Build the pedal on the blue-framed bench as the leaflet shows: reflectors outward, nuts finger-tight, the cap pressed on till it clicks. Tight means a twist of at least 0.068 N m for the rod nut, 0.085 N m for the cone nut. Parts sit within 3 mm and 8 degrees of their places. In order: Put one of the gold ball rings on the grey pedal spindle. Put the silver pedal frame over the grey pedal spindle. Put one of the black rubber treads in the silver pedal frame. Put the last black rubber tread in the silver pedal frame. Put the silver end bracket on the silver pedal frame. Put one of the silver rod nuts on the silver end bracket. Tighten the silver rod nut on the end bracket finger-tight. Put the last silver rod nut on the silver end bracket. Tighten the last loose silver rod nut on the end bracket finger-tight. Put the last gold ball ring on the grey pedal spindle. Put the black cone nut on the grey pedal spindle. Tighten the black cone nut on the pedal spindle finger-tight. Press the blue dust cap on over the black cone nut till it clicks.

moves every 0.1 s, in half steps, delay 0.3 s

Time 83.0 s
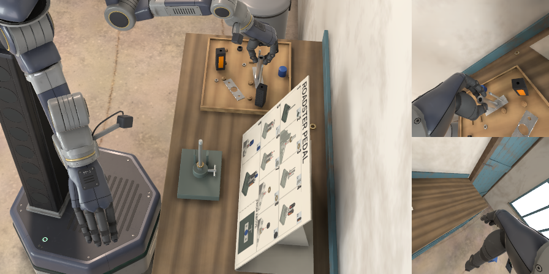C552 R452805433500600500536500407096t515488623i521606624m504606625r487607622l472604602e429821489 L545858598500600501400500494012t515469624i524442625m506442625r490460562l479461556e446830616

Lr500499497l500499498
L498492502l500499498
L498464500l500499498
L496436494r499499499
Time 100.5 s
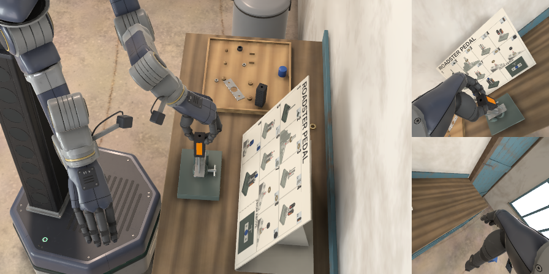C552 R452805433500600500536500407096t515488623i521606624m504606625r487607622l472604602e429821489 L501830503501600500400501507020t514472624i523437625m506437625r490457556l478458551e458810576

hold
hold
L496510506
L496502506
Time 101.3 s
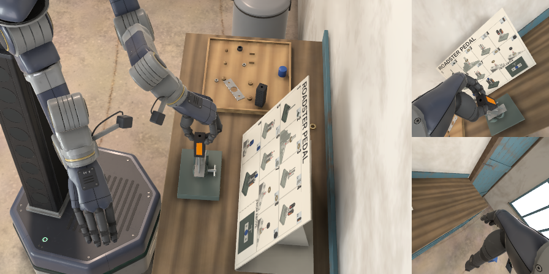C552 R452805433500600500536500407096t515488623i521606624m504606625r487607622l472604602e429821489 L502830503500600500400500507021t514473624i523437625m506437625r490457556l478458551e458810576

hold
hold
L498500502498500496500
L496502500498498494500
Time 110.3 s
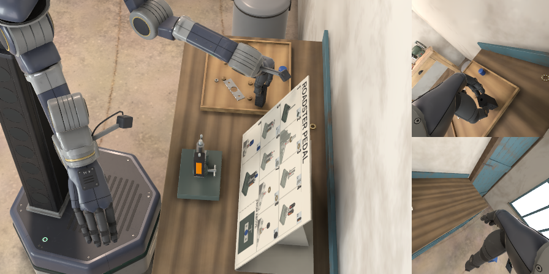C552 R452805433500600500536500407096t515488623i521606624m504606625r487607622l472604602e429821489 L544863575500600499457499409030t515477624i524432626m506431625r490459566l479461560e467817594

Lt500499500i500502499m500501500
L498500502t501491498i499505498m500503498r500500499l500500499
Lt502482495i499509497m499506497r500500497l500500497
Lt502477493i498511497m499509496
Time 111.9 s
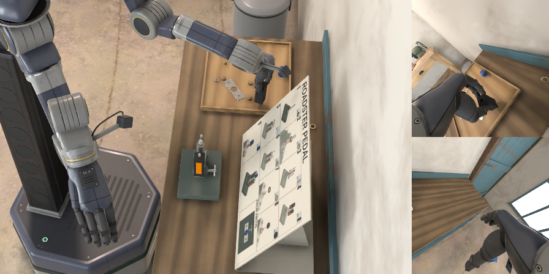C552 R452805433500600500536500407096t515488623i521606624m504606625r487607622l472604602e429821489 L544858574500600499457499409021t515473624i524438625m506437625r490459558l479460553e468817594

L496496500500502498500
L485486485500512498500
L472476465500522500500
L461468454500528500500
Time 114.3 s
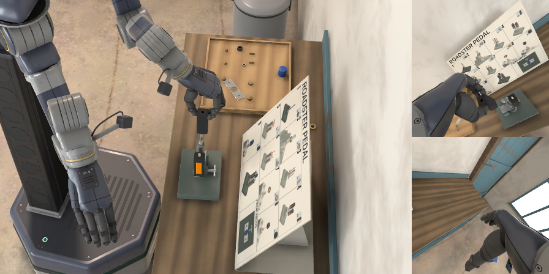C552 R452805433500600500536500407096t515488623i521606624m504606625r487607622l472604602e429821489 L503826518498600498400498505021t515473624i524438625m506437625r490458556l478459551e458816584

hold
L498502502502496500500
L498504502502494500500
L498504502502496500500
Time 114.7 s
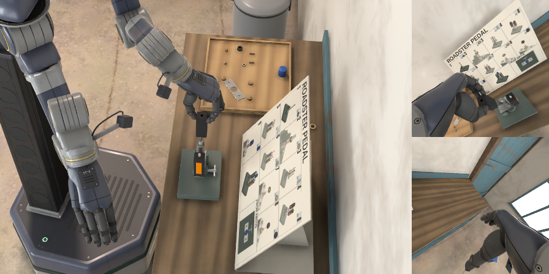C552 R452805433500600500536500407096t515488623i521606624m504606625r487607622l472604602e429821489 L503828518498600497400498505021t515473624i524438625m506437625r490458556l478459551e457817585

L498506504
L498508504
L500510504
L500506502
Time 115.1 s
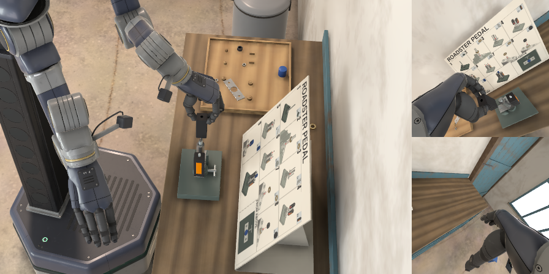C552 R452805433500600500536500407096t515488623i521606624m504606625r487607622l472604602e429821489 L503830518498600499400498502021t515473624i524438625m506437625r490458556l478459551e457817585

hold
hold
hold
L498522504
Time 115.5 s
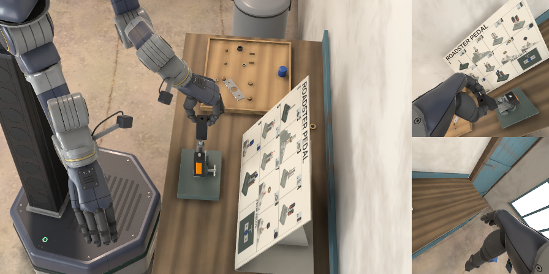C552 R452805433500600500536500407096t515488623i521606624m504606625r487607622l472604602e429821489 L503831518498600499400498502021t515473624i524438625m506437625r490458556l478459551e456818585

L498546504
L498558504500498500500
L498558502
L498550502
L498536504
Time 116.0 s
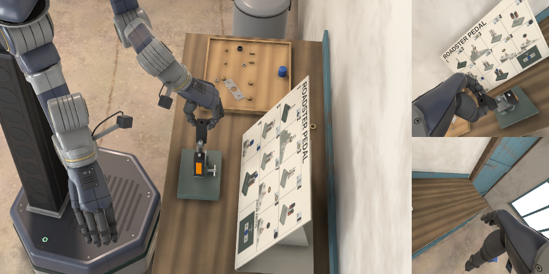C552 R452805433500600500536500407096t515488623i521606624m504606625r487607622l472604602e429821489 L503838518498600499400498502021t515473624i524438625m506437625r490458556l478459551e455820588

L498524504
L498518502
hold
hold
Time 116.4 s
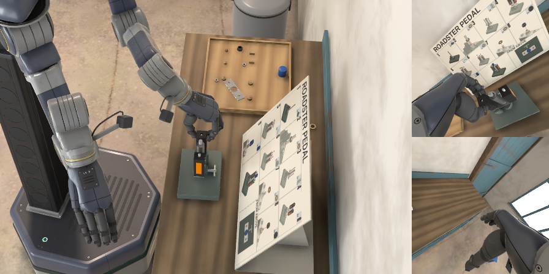C552 R452805433500600500536500407096t515488623i521606624m504606625r487607622l472604602e429821489 L503848518498600499400498501021t515473624i524438625m506437625r490458556l478459551e453821591

hold
Lt501489497i499506498m500504498
Lt499500500i500501500m500501500
Lt500502500i500499500m500499500
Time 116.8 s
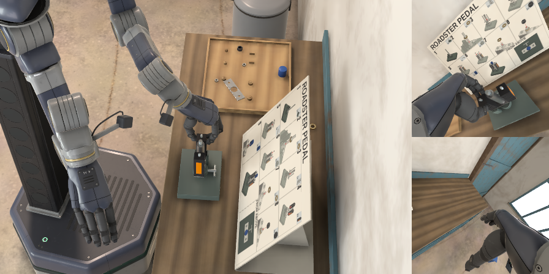C552 R452805433500600500536500407096t515488623i521606624m504606625r487607622l472604602e429821489 L503850518498600499400498502021t515473624i524438625m506437625r490458556l478459551e453822591

Lt500502500i500497500m500497500
Lt501503500i500496500m500496500
Lt501506500i500490500m500492500r500501502l500501502
Lt500504500m500493500l501503503
Lt500501500r500501506l500501505
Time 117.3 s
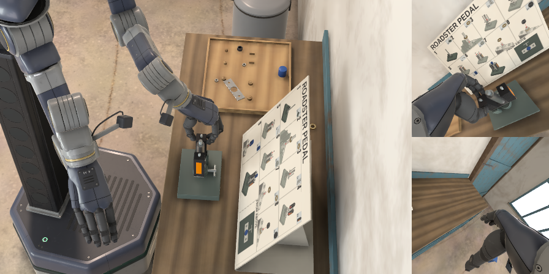C552 R452805433500600500536500407096t515488623i521606624m504606625r487607622l472604602e429821489 L503850518498600499400498501025t514476624i524436626m506436625r490458556l478459551e453822591

Lr500501504l500501503
Ll500500502
L498488502r500500502l501500502
L498468502r500500502
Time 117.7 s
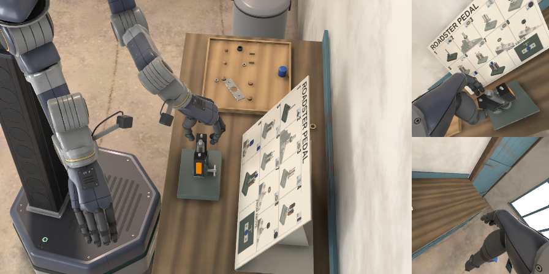C552 R452805433500600500536500407096t515488623i521606624m504606625r487607622l472604602e429821489 L503850518498600499400498501038t515480624i524427626m506427625r490460561l478461555e453822591

L498450502r500500502l501500502
L500438502r500500502l500500502
L500438502r500500502
L498448504r500500502
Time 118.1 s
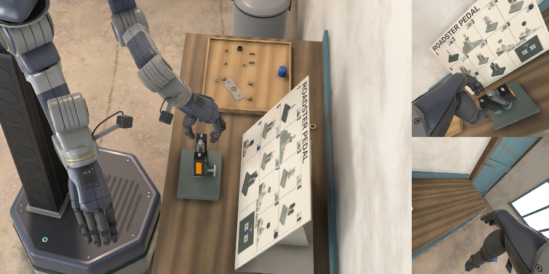C552 R452805433500600500536500407096t515488623i521606624m504606625r487607622l472604602e429821489 L503847518498600499400498501038t515480624i524426626m506427625r490460563l479461557e453821590

L498466504
L498486502
hold
hold
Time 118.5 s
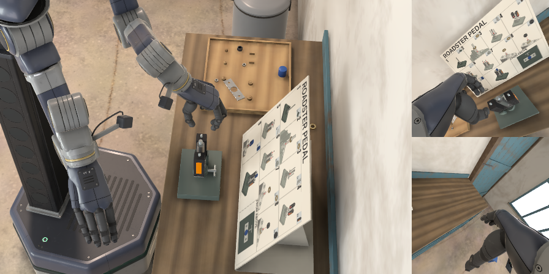C552 R452805433500600500536500407096t515488623i521606624m504606625r487607622l472604602e429821489 L503834519498600499400498502038t515480624i524426626m506427625r490460566l478461559e456818586

Lt500501500i500499500
Lt500508502i498491502m499508496
Lt500519502i496479501m499521480
Lt500527500i495473499m500528461
Lt500524497i494478496m501519457
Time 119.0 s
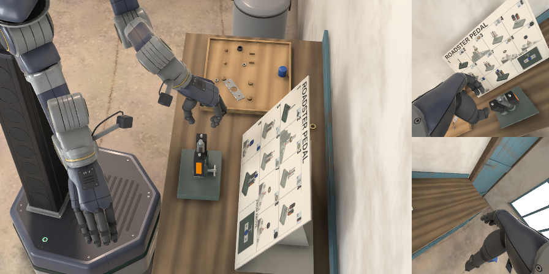C552 R452805433500600500536500407096t515488623i521606624m504606625r487607622l472604602e429821489 L503833518498600499400498502040t515482625i523424626m506429624r490460566l478461559e456818586

Li495488497m501507472
hold
Lm500500497
hold
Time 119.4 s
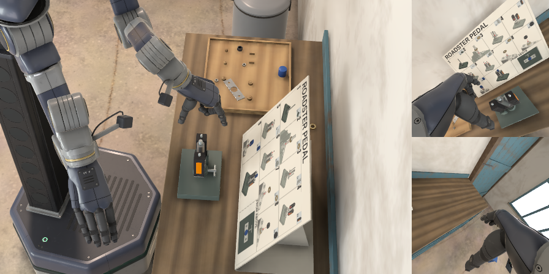C552 R452805433500600500536500407096t515488623i521606624m504606625r487607622l472604602e429821489 L503833518498600499400498502069t515510624i517395624m506456578r490460566l478461559e456818586

Lm500500499
hold
L500500506t500492502i499508502
L508512528498494500500t500484501i499516501
L515528555498488498500t500485499i500516498
L522540577498484498500t500489496i500512493
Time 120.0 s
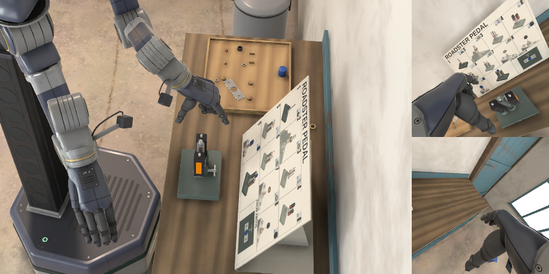C552 R452805433500600500536500407096t515488623i521606624m504606625r487607622l472604602e429821489 L503833519498600499400498502071t515512623i515394624m506456575r490460566l478461559e456818586

L527548589496482498500t500491490i501512483
L527550593496482498500t501489484i501511485
L527548593498482498500t501490486i501510490
L527548591498482498500t501490492i501503498
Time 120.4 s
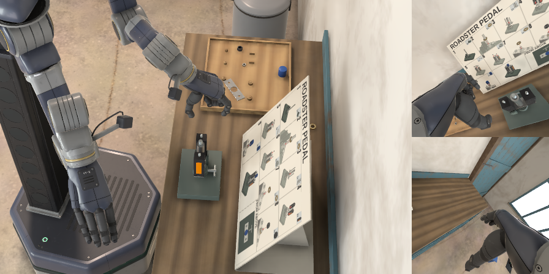C552 R452805433500600500536500407096t515488623i521606624m504606625r487607622l472604602e429821489 L508842534499600496400499490040t515492620i515418617m506456575r490460566l478461559e452825598

L527550589498482498500t500497497i500504500
L527550591498480498500t500497499i500501500
L527550591498480498500i500503499m500500499r500500499
L527550591498482498500t500499500i500501500m500500499r500499500
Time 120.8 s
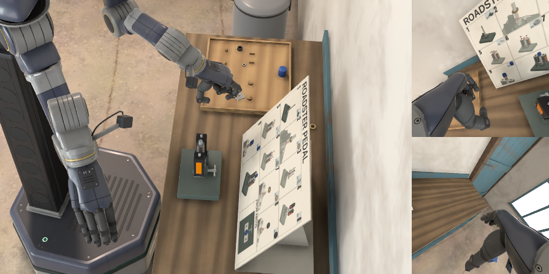C552 R452805433500600500536500407096t515488623i521606624m504606625r487607622l472604602e429821489 L514853554501600494403499476024t516480607i516426608m506456575r490460566l478461559e444829610

L527550591498482498500i500503500r500499500
L527550591498482498500t501495499i501506498m500500498r500500498l501500498
L525552587498482498500t500498500i500501500m500500501r500501500l501500500
L517554563498486498500i500498501m500500501
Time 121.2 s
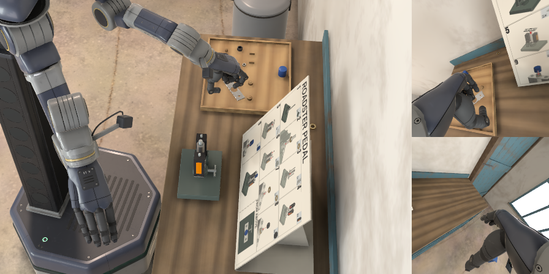C552 R452805433500600500536500407096t515488623i521606624m504606625r487607622l472604602e429821489 L520863571502600493407500464022t516479606i517428607m506456574r490459566l478461559e438831617

L510552538500492498500t500501501
L503532516l500500501
L498512506
L498500502500500500500
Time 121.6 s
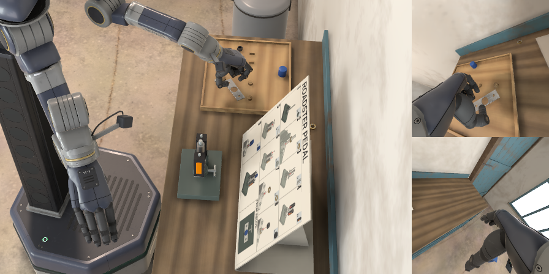C552 R452805433500600500536500407096t515488623i521606624m504606625r487607622l472604602e429821489 L525876588504600492412500453019t516477606i517429608m506456574r490460566l479461559e432831621

hold
hold
L500508500
L500518500500498500500
